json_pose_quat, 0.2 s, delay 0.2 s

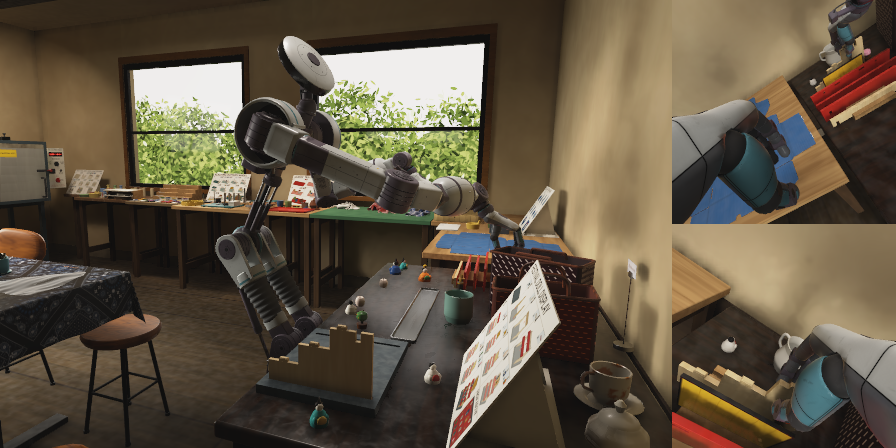R 853 234 139, 6 0 -100, 100 0 6, 20, tips 21 38 153, 30 78 155, 6 78 155. L 481 560 262, 0 -1 -100, -100 -1 0, 40, tips 21 -28 153, 30 -89 155, 6 -88 154. Base. Camera 802 -1536 496, -34 93 -15, 94 34 1
{"right": {"position": [0.853, 0.234, 0.139], "rotation": [0.023, 0.708, 0.705, 0.023], "gripper": 0.020, "thumb": [0.021, 0.038, 0.153], "index": [0.030, 0.078, 0.155], "middle": [0.006, 0.078, 0.155]}, "left": {"position": [0.481, 0.560, 0.262], "rotation": [0.003, 0.709, -0.705, 0.003], "gripper": 0.040, "thumb": [0.021, -0.028, 0.153], "index": [0.030, -0.089, 0.155], "middle": [0.006, -0.088, 0.154]}, "base": [0.000, 0.000, 0.000]}

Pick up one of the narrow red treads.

{"right": {"gripper": 0.008, "thumb": [0.022, 0.043, 0.153], "index": [0.030, 0.070, 0.155], "middle": [0.006, 0.071, 0.155]}, "left": {"thumb": [0.022, -0.028, 0.153], "index": [0.030, -0.088, 0.154]}}
